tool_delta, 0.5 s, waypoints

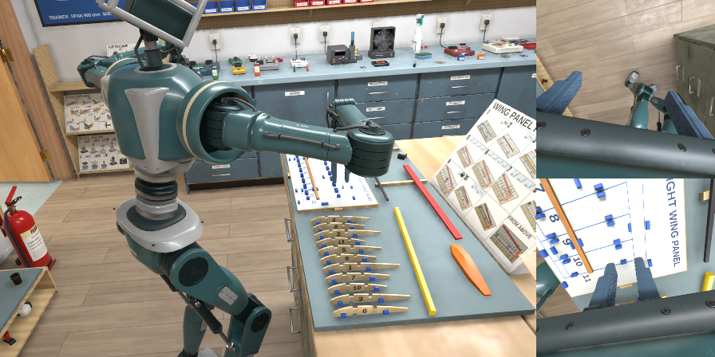R 178 550 955, 0 100 0, 100 0 0, 25. L -365 444 1455, 0 100 1, 91 1 -40, 110. Base. Camera 637, -3 49 87, 100 6 0

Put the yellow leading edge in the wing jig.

R323594501501499507500 B500500500
